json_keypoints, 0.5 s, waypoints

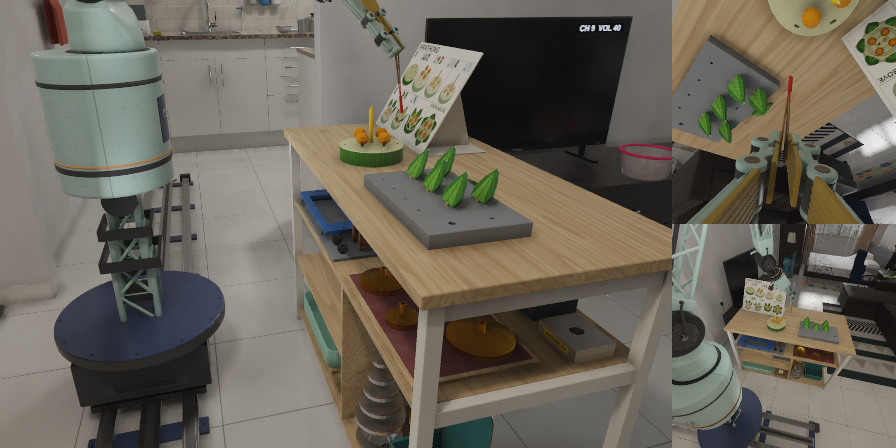R 665 -310 1035, 49 -45 -75, 79 59 17, 9. Camera 218 -1436 1119, 25 88 -40, 96 -27 0
{"arm": {"points": [606.0, -256.4, 1125.2, 653.9, -318.3, 1033.1, 676.5, -301.4, 1037.9]}}

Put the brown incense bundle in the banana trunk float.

{"arm": {"points": [615.0, -150.7, 1078.7, 647.6, -216.6, 983.4, 664.5, -206.0, 983.9]}}
